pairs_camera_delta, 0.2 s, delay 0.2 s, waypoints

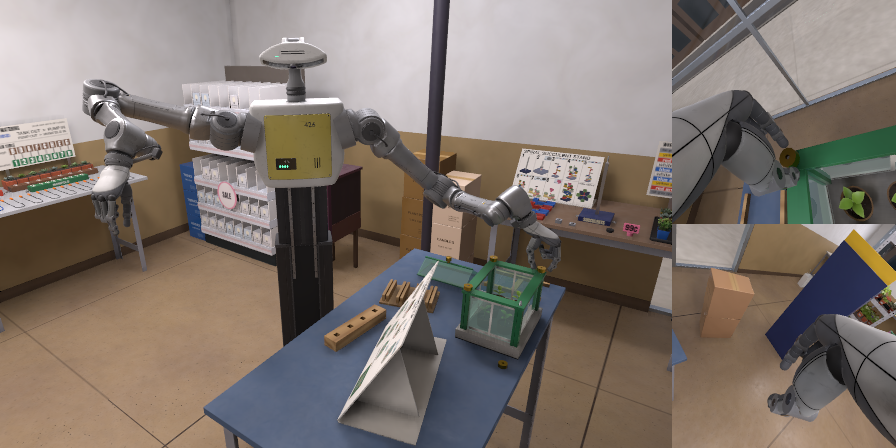R -538 4 1130, 2 93 37, -12 37 -92, 21, tips 14 24 134, 17 77 136, 7 47 80, -11 43 71. L 650 133 1421, 2 93 36, -95 -9 29, 17, tips 15 -28 134, 16 -74 136, 7 -47 79, -11 -44 71. Base. Camera 851, -2 -93 -37

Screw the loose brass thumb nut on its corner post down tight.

R: position x=+1 y=-1 z=+0 rotation rx=+0.1 ry=+0.8 rz=-0.1 grip=-1 thumb thumb_x=+0 thumb_y=+0 thumb_z=+0 index index_x=+0 index_y=+1 index_z=+0 middle middle_x=+0 middle_y=+0 middle_z=+0 ring ring_x=+0 ring_y=+0 ring_z=+0 | L: position x=-1 y=+0 z=+1 rotation rx=+0.3 ry=-2.2 rz=-1.2 grip=+1 thumb thumb_x=+0 thumb_y=-1 thumb_z=+0 index index_x=+0 index_y=+1 index_z=+0 middle middle_x=+0 middle_y=+0 middle_z=-1 ring ring_x=+0 ring_y=+0 ring_z=+1 | base forward=+0 left=+0 turn_left=+0.0
